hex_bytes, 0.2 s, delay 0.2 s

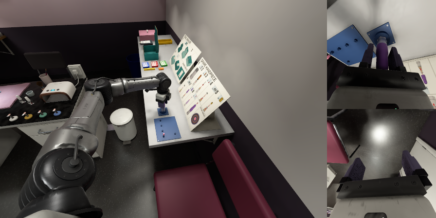R 443 641 -357, 0 100 0, 43 0 -90, 94. L -3 584 611, 0 100 0, 43 0 90, 39. Base. Head 65 46. Camera 662, 0 72 69, 100 0 0

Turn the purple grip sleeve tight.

800800800800800800000800800800800800800FFF800800800800800
